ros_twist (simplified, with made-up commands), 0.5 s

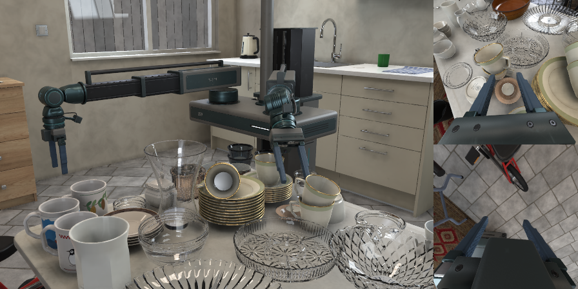R 794 -171 749, 0 0 -100, 0 -100 0, 80. L 480 576 843, 43 64 -63, 83 -56 0, 48. Camera 1225 1165 1192, -62 -74 -27, -76 65 -1

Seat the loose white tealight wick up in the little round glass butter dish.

right_twist: {linear: {x: -0.001, y: 0.000, z: 0.001}, angular: {x: 0.00, y: 0.00, z: 0.00}}
right_gripper: {position: 0.080}
left_twist: {linear: {x: -0.002, y: -0.001, z: -0.053}, angular: {x: -0.25, y: 0.21, z: -0.06}}
left_gripper: {position: 0.048}
